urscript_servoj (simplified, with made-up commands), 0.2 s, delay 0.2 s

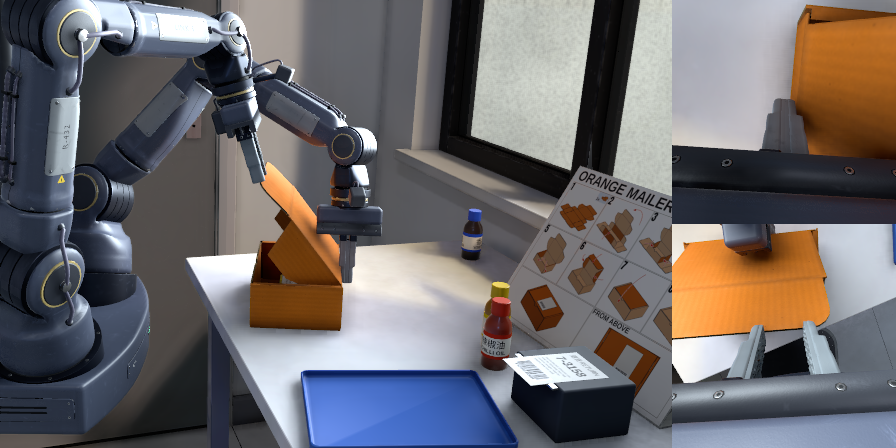R joints -55 16 -4 93 -26 77 59, 365 10 1049, 30 -1 -95, -5 -100 0, 36. L joints -16 43 8 79 -16 63 -63, 522 23 868, -1 -18 -98, -100 6 0, 0. Torso joints 399. Base. Camera 389 -1243 1328, 8 96 -28, 100 -7 5
right: servoj([-0.9648, 0.2852, -0.0633, 1.6279, -0.4573, 1.3409, 1.0301])
right: rq_move(172)
left: servoj([-0.2847, 0.7554, 0.1345, 1.3755, -0.2800, 1.1019, -1.1018])
left: rq_move(255)
set_torso([0.399])
set_base([0.000, 0.000, 0.0000])

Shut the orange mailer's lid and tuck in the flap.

right: servoj([-1.0202, 0.2580, -0.0614, 1.8095, -0.5590, 1.1949, 1.1858])
left: servoj([-0.2768, 0.7706, 0.1329, 1.3687, -0.2817, 1.0958, -1.1092])
set_base([0.000, 0.000, 0.0001])
